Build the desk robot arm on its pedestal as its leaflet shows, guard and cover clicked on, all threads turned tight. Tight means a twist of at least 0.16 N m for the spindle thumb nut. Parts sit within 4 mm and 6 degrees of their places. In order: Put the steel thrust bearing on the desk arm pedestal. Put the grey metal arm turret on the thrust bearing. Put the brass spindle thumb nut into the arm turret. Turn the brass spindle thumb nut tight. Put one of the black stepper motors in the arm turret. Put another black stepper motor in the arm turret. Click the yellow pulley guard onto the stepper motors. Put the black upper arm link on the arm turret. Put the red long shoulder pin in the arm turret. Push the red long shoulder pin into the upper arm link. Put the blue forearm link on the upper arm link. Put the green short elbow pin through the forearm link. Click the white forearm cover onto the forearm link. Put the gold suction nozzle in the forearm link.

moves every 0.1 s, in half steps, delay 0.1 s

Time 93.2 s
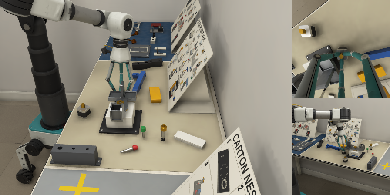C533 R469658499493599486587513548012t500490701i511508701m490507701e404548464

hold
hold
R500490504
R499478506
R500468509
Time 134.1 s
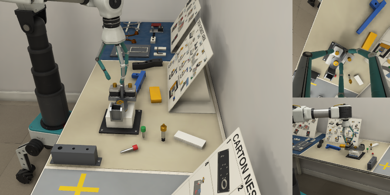C533 R474631491503600499600497494067t500459699i534520700m466520700e392536457

R601528572499492502500m498501500
R596538572499492502500
R590550571502492501500
R585562569500492500500
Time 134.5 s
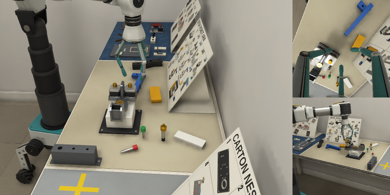C533 R489635501501600499600499498074t500457700i538521699m463522699e407538465

R577570565500492500500e585542578
R566574556500492500500e571544574
R555574544e556544564
R540570528501496498500
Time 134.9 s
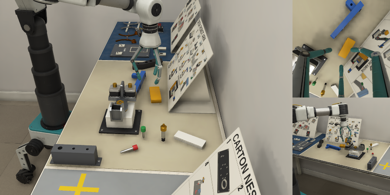C533 R503647511500600500600500503074t500457700i538521699m463522699e422544478

R529560514501496498500
R517546506
R505534503
R501518503
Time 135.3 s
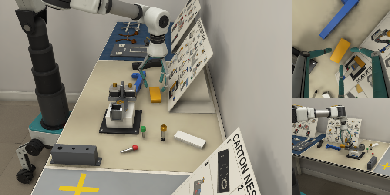C533 R509659515500600501600500506074t500457700i538521699m463522699e428552486

hold
hold
hold
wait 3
R497510501
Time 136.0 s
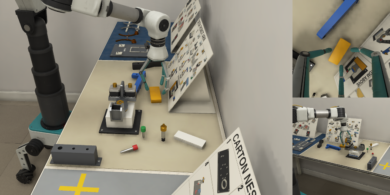C533 R509661515500600500600500506074t500457700i538521699m463522699e428553487

R497524501497500501500
R497534501
R499536502
R498528504
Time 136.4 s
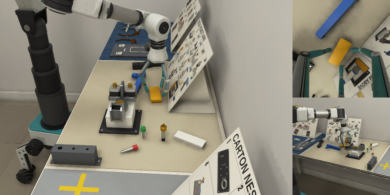C533 R509665514500600500600500506074t500457700i538521699m463522699e429556488

R498518504
hold
hold
hold
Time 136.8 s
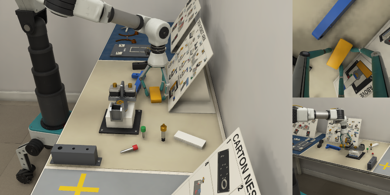C533 R509668515500600499600500506074t500457700i538521699m463522699e429557489

hold
Rt500517500
hold
Rt500517500
Rt500518498
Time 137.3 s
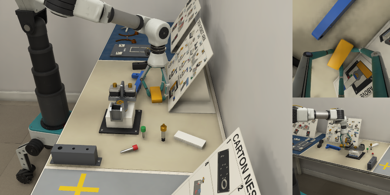C533 R509668515500600499600500506068t500468700i538523699m462524700e429558489

Rt500519497
Rt500521496i499497500
Rt500523494m501494500
Rt500525493
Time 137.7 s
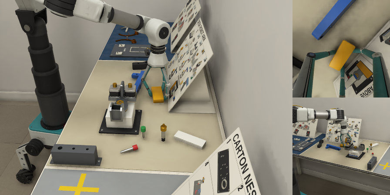C533 R509668515500600499600500506068t500475701i538529699m462529700e429558489

Rt500523492i499492500
hold
hold
hold
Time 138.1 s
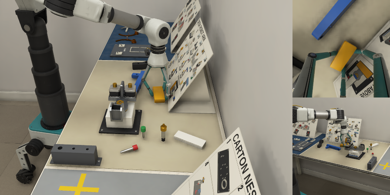C533 R509668515500600499600500506068t500480699i538533699m462533700e429558489

R499486502
R499474502e501484498
R499462502
R497462501
